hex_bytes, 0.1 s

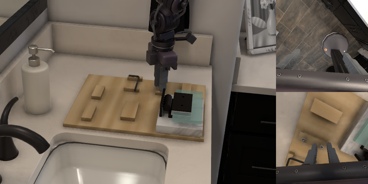R 89 657 1224, 0 100 0, 37 0 -93, 24. L 408 346 398, 0 100 0, -51 0 86, 110. Base. Camera 697, 2 49 87, 100 -3 0

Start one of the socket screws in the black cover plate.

7F87FE8007FA805800FF0800800800800800800000800800800
